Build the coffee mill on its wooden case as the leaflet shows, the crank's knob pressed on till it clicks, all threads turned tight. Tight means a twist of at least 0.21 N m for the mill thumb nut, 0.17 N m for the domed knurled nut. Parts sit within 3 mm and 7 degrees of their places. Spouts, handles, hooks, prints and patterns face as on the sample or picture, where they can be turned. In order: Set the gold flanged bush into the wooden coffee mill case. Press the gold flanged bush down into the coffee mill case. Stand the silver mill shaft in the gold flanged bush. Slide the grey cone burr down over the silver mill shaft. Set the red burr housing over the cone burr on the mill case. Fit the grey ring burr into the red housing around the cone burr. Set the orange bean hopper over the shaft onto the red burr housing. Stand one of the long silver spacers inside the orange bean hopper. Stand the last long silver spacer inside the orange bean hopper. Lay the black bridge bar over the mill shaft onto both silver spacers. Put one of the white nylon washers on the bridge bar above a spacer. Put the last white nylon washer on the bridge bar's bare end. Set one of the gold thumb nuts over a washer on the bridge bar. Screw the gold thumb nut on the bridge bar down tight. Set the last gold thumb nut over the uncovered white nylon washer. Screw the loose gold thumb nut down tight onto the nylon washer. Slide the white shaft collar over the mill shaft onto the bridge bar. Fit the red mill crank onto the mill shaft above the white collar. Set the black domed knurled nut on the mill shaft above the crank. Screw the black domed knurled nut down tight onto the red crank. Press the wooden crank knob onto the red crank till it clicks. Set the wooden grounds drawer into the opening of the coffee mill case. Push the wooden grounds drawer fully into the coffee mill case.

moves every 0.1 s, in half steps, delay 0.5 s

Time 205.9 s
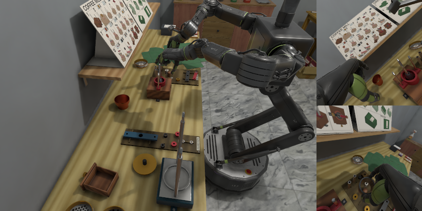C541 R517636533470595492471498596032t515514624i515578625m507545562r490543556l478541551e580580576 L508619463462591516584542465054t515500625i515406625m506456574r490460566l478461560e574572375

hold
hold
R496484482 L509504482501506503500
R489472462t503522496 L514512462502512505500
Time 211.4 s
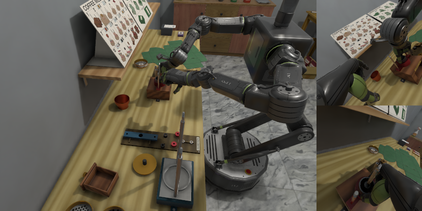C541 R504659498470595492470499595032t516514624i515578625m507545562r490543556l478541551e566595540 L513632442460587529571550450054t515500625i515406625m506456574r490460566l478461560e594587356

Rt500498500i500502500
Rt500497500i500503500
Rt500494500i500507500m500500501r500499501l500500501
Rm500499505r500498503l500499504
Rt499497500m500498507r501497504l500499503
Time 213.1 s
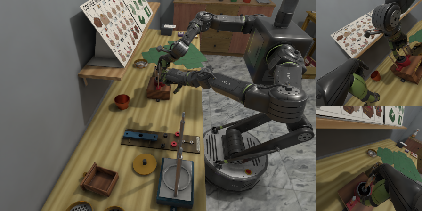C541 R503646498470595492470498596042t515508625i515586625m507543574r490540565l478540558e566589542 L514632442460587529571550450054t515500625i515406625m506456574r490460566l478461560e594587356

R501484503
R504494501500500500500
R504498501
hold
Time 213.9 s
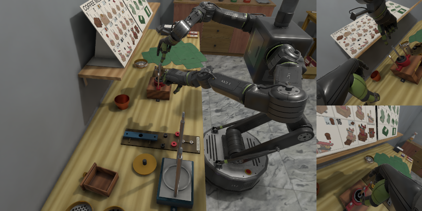C541 R503624498470595492470498595042t515508625i515586625m507543574r490540566l479540559e568577542 L514632442460587529571550450054t515500625i515406625m506456574r490460566l478461560e594587356

B529500500
B517500500
hold
hold
hold
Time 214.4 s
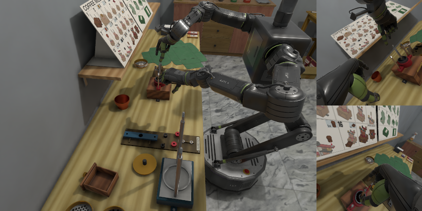C541 R500623498469595492470498595042t515508625i515586625m507543574r490540566l479540559e563577543 L510631443459586529571550450054t515500625i515406625m506456574r490460566l478461560e589587356

hold
hold
hold
hold
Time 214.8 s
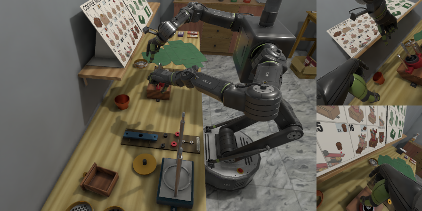C541 R489626500471595492470499595042t515508625i515586625m507543574r490540566l479540559e555577544 L499633444460587529571549450054t515500625i515406625m506456574r490460566l478461560e581587357

R506494500
hold
Lt499502500i500499500
L493504506501498496500t499510499i500491499
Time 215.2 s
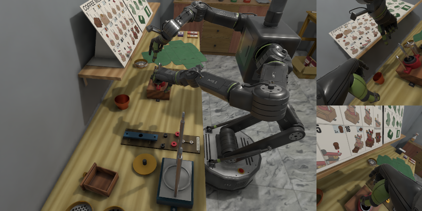C541 R491624500470595492470498595042t515508625i515586625m507543574r490540566l479540559e555577544 L501632444459587529571550450054t515500625i515406625m506456574r490460566l478461560e581587357

L481512510505494491500t500509499
L467522515507488486500
L456530520510484480500
L450534524513482477500
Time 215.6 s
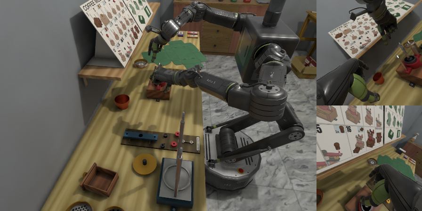C541 R491624500470595492470498595042t515508625i515586625m507543574r490540566l479540559e555577544 L501632444460587529571550450054t515500625i515406625m506456574r490460566l478461560e581587357

L448534526513480477500
L447536523511480476500
L447536523513480475500e447496551
L447536523513480475500
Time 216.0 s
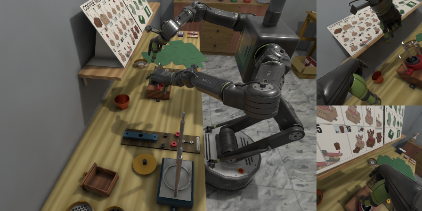C541 R491624500470595492470498595042t515508625i515586625m507543574r490540566l479540559e555577544 L497635445464588530576547455068t515509624i515397624m506456574r490460566l478461560e576587360

L446534525513480477500
L446538525513480477500
L447538523511480476500
L440538523511482476500e457516571
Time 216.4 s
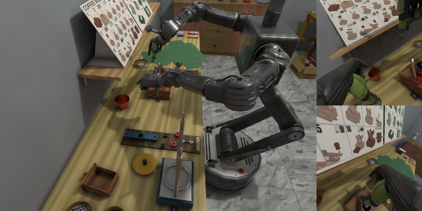C541 R491624500470595492470498595042t515508625i515586625m507543574r490540566l479540559e555577544 L485644451476591535589535471068t515509624i515397624m506456574r490460566l478461560e564587370

L434538523512482479500
L430538521510484485500
L429532519506490489500
L442526513502496494500
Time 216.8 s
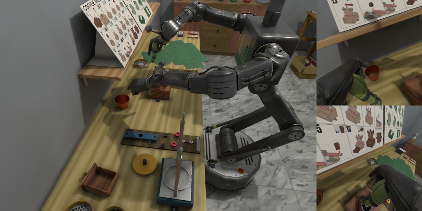C541 R491624500470595492470498595042t515508625i515586625m507543574r490540566l479540559e555577544 L473653456488590542597519488068t515509624i515397624m506456574r490460566l478461560e553587382

L459518508501498498500
R504498501 L477510504
hold
L502498501
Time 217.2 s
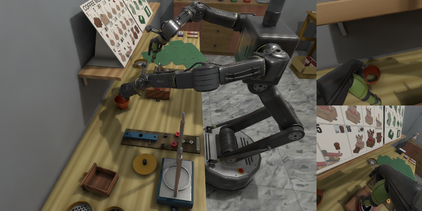C541 R491624500470595492470498595042t515508625i515586625m507543574r490540566l479540559e555577543 L459661461496587549600503502068t515509624i515397624m506456574r490460566l478461560e544594398

L502496501
hold
hold
hold
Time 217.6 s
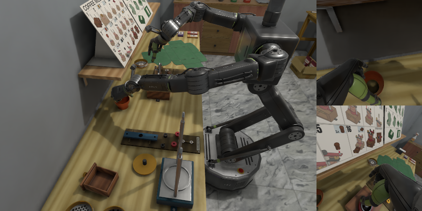C541 R491625500470595492470498595042t515508625i515586625m507543574r490540566l479540559e555577543 L449666463499587550600499504068t515509624i515397624m506456574r490460566l478461560e541605410

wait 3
L503510503
L505522504
L505528504
L504522501
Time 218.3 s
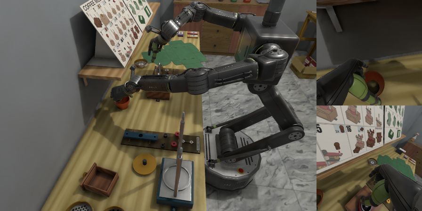C541 R491625500470595492470498595042t515508625i515586625m507543574r490540566l479540559e555577543 L448667463498587550600500504068t515509624i515397624m506456574r490460566l478461560e541605410

L504512501
hold
hold
Lt500492501i500508501
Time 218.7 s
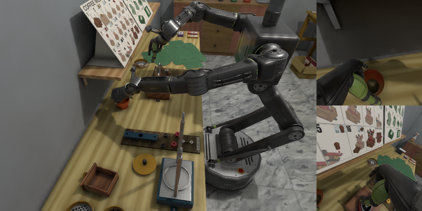C541 R491625500470595492470498595042t515508625i515586625m507543574r490540566l479540559e555577543 L448670463498587550600500504068t515509624i515397624m506456574r490460566l478461560e541607411

hold
Li500506500
Li500499500
Lt500495501i501505501r500500499
Lt500489502i501511502m500500497r500500497l501500497
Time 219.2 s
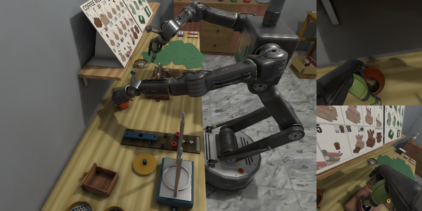C541 R491625500470595492470498595042t515508625i515586625m507543574r490540566l479540559e555577543 L448673463498587550600500504067t515509624i515397625m506456574r490460566l478461560e542610413

Lt500485501i500516501
Li500515501m500500497r500500497
Lm500500497r500500497l501500497
Lm500500497
Li501513501m500500497r500500497
Lm500500497r500499497l500500498
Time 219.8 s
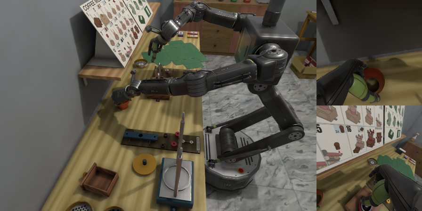C541 R491625500470595492470498595042t515508625i515586625m507543574r490540566l479540559e555577543 L448673463498587550600500504056t515501625i515405626m506456573r490460565l479461559e542610413

hold
Lt501486501m500500497r500499498l500499498
L504494501
hold
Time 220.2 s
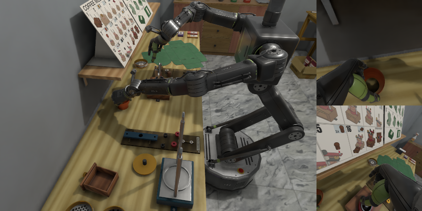C541 R491625500470595492470498595042t515508625i515586625m507543574r490540566l479540559e555577543 L448673463498587550600500504055t515501625i515406626m506456569r490460561l479461555e542610413

Lm500499498r500499499l500499499
hold
hold
L506482502r499499499l500499499
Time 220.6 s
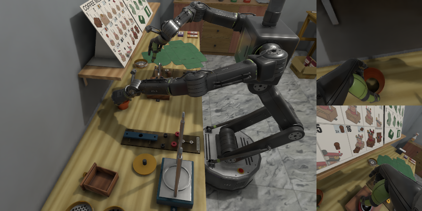C541 R491625500470595492470498595042t515508625i515586625m507543574r490540566l479540559e555577543 L448673463498587550600500504055t515501625i515406626m506456565r490459558l479460552e542610413

L510466502500502500500
L529458502500510500500
L550456504500520500500e509464448
L569448504500528500500
L581438505500534500500
L588432505500536500500
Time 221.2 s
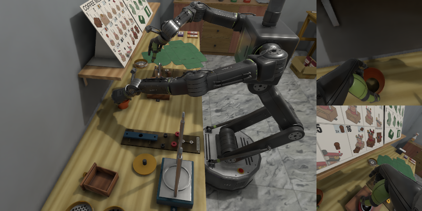C541 R491625500470595492470498595042t515508625i515586625m507543574r490540566l479540559e555577543 L449671463498587550600500504056t515501625i515406626m506455563r490458556l478458551e542609412

L589434507501538498500
L589434507501538498500e527482450
L587434507500538500500e524482458
Re501500498 L583434507502538501500e521484465
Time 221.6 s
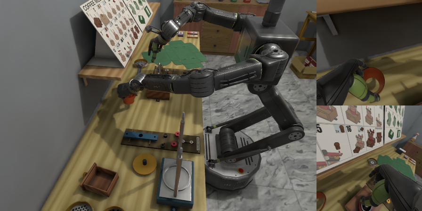C541 R491625500470595492470498595042t515508625i515586625m507543574r490540566l479540559e555577543 L460661464506587549599500487056t515501625i515406626m506455563r490458556l478458551e544601400

L578444508501534498500e519490473
L561454508501526498500e513490483
L540466506501518498500
L522484504501510498500
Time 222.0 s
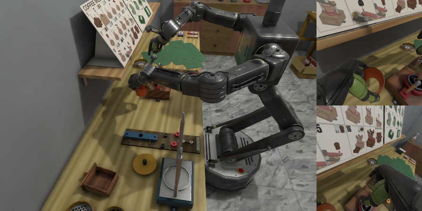C541 R491624500470595492470498595042t515508625i515586625m507543574r490540566l479540559e555577544 L480647465519587546592500461056t515501625i515406626m506455563r490458556l478458551e550595387

hold
hold
L502496501
B499500500
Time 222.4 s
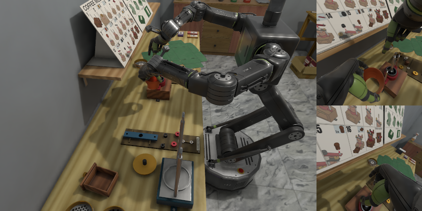C541 R491624500470595492470498595042t515508625i515586625m507543574r490540566l479540559e555577544 L494637466529587540581500442056t515501625i515406626m506455563r490458556l478458551e554591380

B491500500
B478501500
B469501499
B470501499
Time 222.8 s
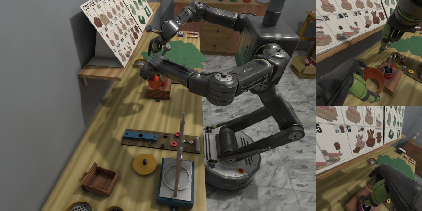C541 R491625500470595492470498595042t515508625i515586625m507543574r490540566l479540559e555577543 L496636466530587540580500439056t515501625i515406626m506455563r490458556l478458551e555591379

B483500500
Lt502486501i500513501r500499500
hold
hold
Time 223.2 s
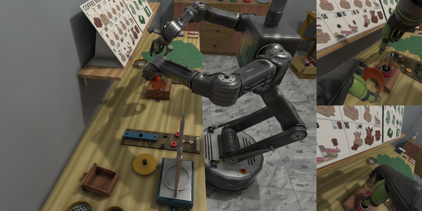C541 R496625499471595492470499595042t515508625i515586625m507543574r490540566l479540559e560577543 L501636465531586540579499439056t515501625i515406626m506455563r490458556l478458551e559591378

hold
hold
hold
hold
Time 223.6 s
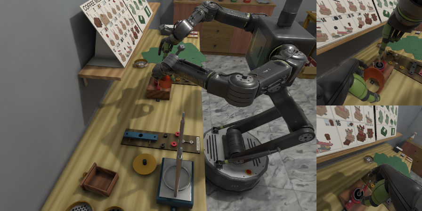C541 R505624498470595492470498595042t515508625i515586625m507543574r490540566l479540559e568577541 L510635464530587540580500439056t516501625i515406626m506455563r490457556l478458551e567591377

hold
hold
R507498511503492503500 L502476507t500486501
R514496520505484504500 L502454518
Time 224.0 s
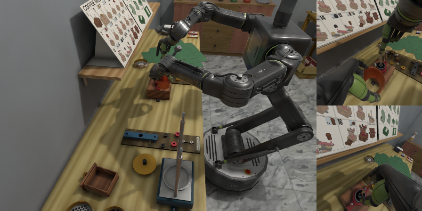C541 R503624498470595492470498595042t515508625i515586625m507543574r490540566l479540559e567577542 L508635464530586540579500439056t516501625i514406626m506455563r490457556l478458551e567591377

R518496532508476507500 L497442544
R520498539510470508500 L490442567
R521500542512468509500 L485440580
R521500542512466509500 L485440582e469464567
